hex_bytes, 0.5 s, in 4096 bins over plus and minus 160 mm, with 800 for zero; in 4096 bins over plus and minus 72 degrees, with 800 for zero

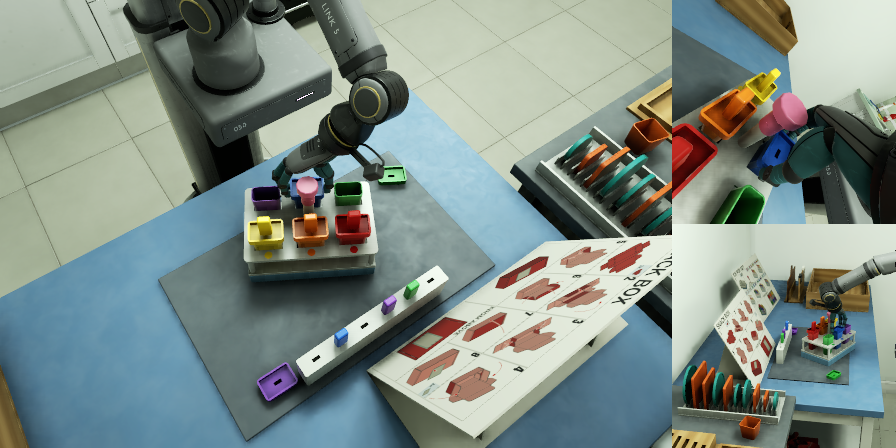R -37 650 441, 1 100 0, -100 1 -6, 51, tips 13 7 105, 18 71 105, 3 72 105. Base. Camera 785, 1 87 50, 100 -2 0

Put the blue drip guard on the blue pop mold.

8008008008008008003BF7F875580080A87A80080085B801800800800
